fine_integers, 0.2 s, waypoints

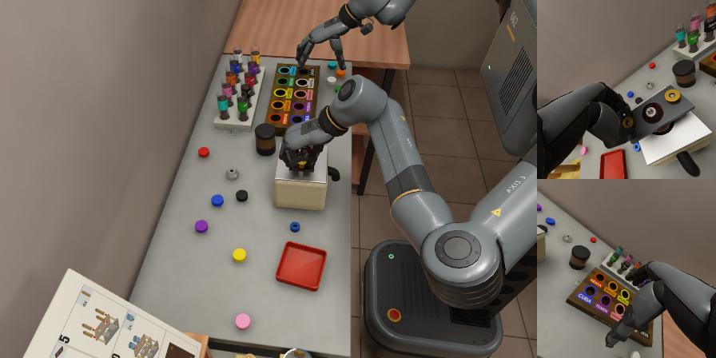R 489 -260 997, 1 0 -100, 100 -1 1, 96, tips 17 -13 122, 29 106 123, 6 107 125, -18 107 121. L 508 94 975, -1 -1 -100, -100 -7 1, 16, tips 16 -28 123, 25 -62 124, 6 -60 124, -14 -42 57. Base. Camera 472 717 1642, 12 -64 -76, -99 -16 -2
48932,-26018,99653,22290,22086,60,9600,1686,-1270,12194,2906,10596,12349,560,10700,12461,-1797,10679,12108,50844,9442,97549,22828,-21384,-75,1625,1560,-2813,12307,2486,-6176,12410,560,-6000,12440,-1352,-4245,5666,0,0,0

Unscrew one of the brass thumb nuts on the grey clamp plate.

48984,-26047,99619,22218,22209,-7,9600,1682,-1267,12195,2905,10594,12351,560,10698,12462,-1797,10676,12109,50875,9245,97549,26665,-16544,-12,222,1610,-2998,12258,2485,-6120,12357,560,-5894,12389,-1335,-4210,5681,-10,-1,3
